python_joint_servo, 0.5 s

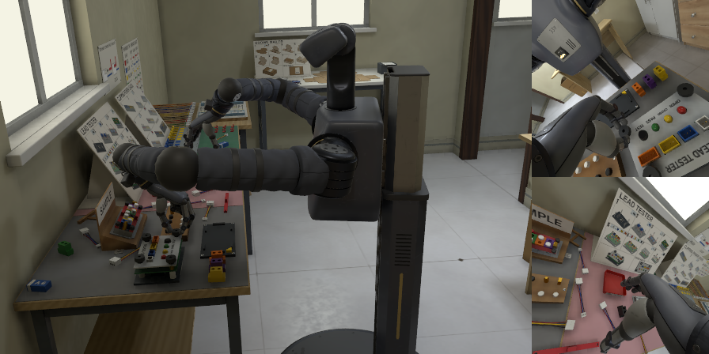R joints 100 58 -82 126 -113 95 -100, 489 -226 172, 0 0 -100, 97 -26 0, 96, tips 15 -12 123, 21 106 124, 4 106 125, -13 107 122, -28 104 102. L joints 101 28 -107 81 -47 98 61, 472 135 72, 0 1 -100, 98 19 1, 16, tips 15 -31 124, 24 -62 125, 6 -63 125, -10 -43 56, -22 -42 51. Torso joints 532. Base. Camera 35 1300 659, 15 -92 -35, -99 -15 -4
right.servo_j([1.749, 1.004, -1.430, 2.191, -1.964, 1.657, -1.747])
right.gripper.move(0.096)
right.move_thumb(0.015, -0.012, 0.123)
right.move_index(0.021, 0.106, 0.124)
right.move_middle(0.004, 0.106, 0.125)
right.move_ring(-0.013, 0.107, 0.122)
right.move_little(-0.028, 0.104, 0.102)
left.servo_j([1.756, 0.484, -1.873, 1.409, -0.817, 1.713, 1.061])
left.gripper.move(0.016)
left.move_thumb(0.015, -0.031, 0.124)
left.move_index(0.024, -0.062, 0.125)
left.move_middle(0.006, -0.063, 0.125)
left.move_ring(-0.010, -0.043, 0.056)
left.move_little(-0.022, -0.042, 0.051)
torso.move(0.532)
base.move(0.000, 0.000, 0.000)

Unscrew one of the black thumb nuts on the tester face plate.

right.servo_j([1.749, 1.004, -1.430, 2.190, -1.964, 1.656, -1.749])
left.servo_j([1.858, 0.804, -1.976, 1.737, -0.799, 1.040, 1.944])
left.gripper.move(0.001)
left.move_thumb(0.016, -0.042, 0.121)
left.move_index(0.023, -0.057, 0.124)
left.move_middle(0.006, -0.060, 0.124)
left.move_ring(-0.010, -0.044, 0.056)
left.move_little(-0.021, -0.041, 0.052)
